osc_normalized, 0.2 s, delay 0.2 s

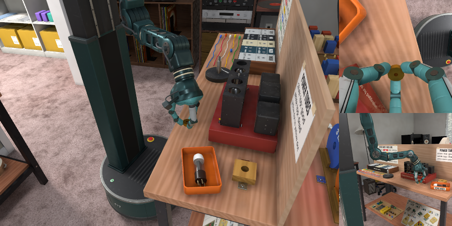R 414 -178 51, 0 0 -100, -79 61 0, 21, tips 0 -18 152, 16 9 153, -17 10 152. Camera 712 -711 558, -45 65 -61, 85 53 -6

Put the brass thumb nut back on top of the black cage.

[0.028, 0.043, 0.274, -0.006, 0.007, 0.027, 0.92, 0.000, 0.000, 0.000, 0.000, 0.000, 0.000, 0.000, 0.000, 0.000]
